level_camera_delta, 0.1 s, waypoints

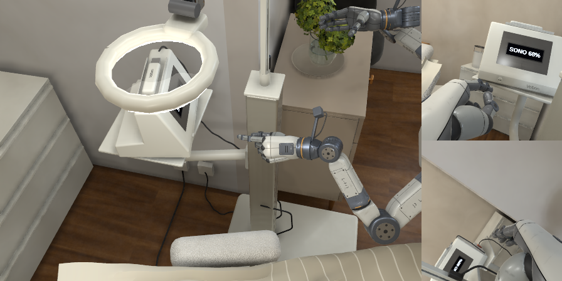R 307 808 1086, -83 0 -56, -56 10 82, 96, tips 15 -12 123, 21 106 124, 4 106 125, -13 107 122, -28 104 102. L 53 993 819, -49 54 68, 87 31 38, 0, tips 33 -78 94, 29 -110 121, 6 -40 64, -10 -37 59, -22 -37 54. Camera 2005, -7 77 64, 100 9 0

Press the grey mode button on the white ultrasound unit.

done
